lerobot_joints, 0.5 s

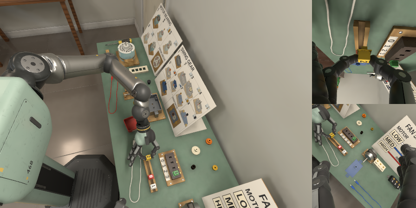R joints 114 72 -72 139 -74 11 -172, 466 -187 1187, 54 42 -73, 83 -44 36, 126, tips 0 -75 145, 23 74 147, 0 74 147, -23 74 147. L joints 49 44 -56 115 -69 -14 -23, 482 48 876, 15 -57 -81, 97 24 0, 15, tips 0 17 144, 23 -90 139, 0 -16 145, -23 -88 141. Torso joints 718. Base. Camera 466 -182 1689, 6 54 -84, 100 -3 5
{"right_j1.pos": 113.7, "right_j2.pos": 71.5, "right_j3.pos": -71.8, "right_j4.pos": 138.9, "right_j5.pos": -73.9, "right_j6.pos": 11.4, "right_j7.pos": -171.9, "right_grip.pos": 100, "right_thumb_x.pos": 0.0, "right_thumb_y.pos": -75.3, "right_thumb_z.pos": 145.1, "right_index_x.pos": 23.0, "right_index_y.pos": 73.6, "right_index_z.pos": 146.7, "right_middle_x.pos": 0.0, "right_middle_y.pos": 73.6, "right_middle_z.pos": 146.7, "right_ring_x.pos": -23.0, "right_ring_y.pos": 73.6, "right_ring_z.pos": 146.7, "left_j1.pos": 49.0, "left_j2.pos": 43.6, "left_j3.pos": -56.2, "left_j4.pos": 114.6, "left_j5.pos": -68.5, "left_j6.pos": -14.0, "left_j7.pos": -22.9, "left_grip.pos": 12, "left_thumb_x.pos": 0.0, "left_thumb_y.pos": 17.1, "left_thumb_z.pos": 143.8, "left_index_x.pos": 23.0, "left_index_y.pos": -89.8, "left_index_z.pos": 139.5, "left_middle_x.pos": 0.0, "left_middle_y.pos": -15.9, "left_middle_z.pos": 145.5, "left_ring_x.pos": -23.0, "left_ring_y.pos": -87.7, "left_ring_z.pos": 140.6, "t1.pos": 717.7, "forward.pos": 0.0, "left.pos": 0.0, "turn_left.pos": 0.0}

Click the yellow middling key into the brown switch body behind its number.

{"right_j1.pos": 113.8, "right_j2.pos": 71.6, "right_j3.pos": -71.8, "right_j4.pos": 139.0, "right_j5.pos": -74.0, "right_j6.pos": 11.5, "right_j7.pos": -171.8, "right_grip.pos": 100, "right_thumb_x.pos": 0.0, "right_thumb_y.pos": -75.3, "right_thumb_z.pos": 145.1, "right_index_x.pos": 23.0, "right_index_y.pos": 73.6, "right_index_z.pos": 146.8, "right_middle_x.pos": 0.0, "right_middle_y.pos": 73.6, "right_middle_z.pos": 146.8, "right_ring_x.pos": -23.0, "right_ring_y.pos": 73.6, "right_ring_z.pos": 146.8, "left_j1.pos": 57.9, "left_j2.pos": 31.5, "left_j3.pos": -58.4, "left_j4.pos": 92.3, "left_j5.pos": -70.0, "left_j6.pos": -10.9, "left_j7.pos": -30.8, "left_grip.pos": 0, "left_thumb_x.pos": 0.0, "left_thumb_y.pos": -5.8, "left_thumb_z.pos": 132.9, "left_index_x.pos": 23.0, "left_index_y.pos": -88.4, "left_index_z.pos": 140.7, "left_middle_x.pos": 0.0, "left_middle_y.pos": 19.2, "left_middle_z.pos": 125.5, "left_ring_x.pos": -23.0, "left_ring_y.pos": -80.9, "left_ring_z.pos": 144.1, "t1.pos": 717.7, "forward.pos": -0.1, "left.pos": 0.1, "turn_left.pos": 0.0}
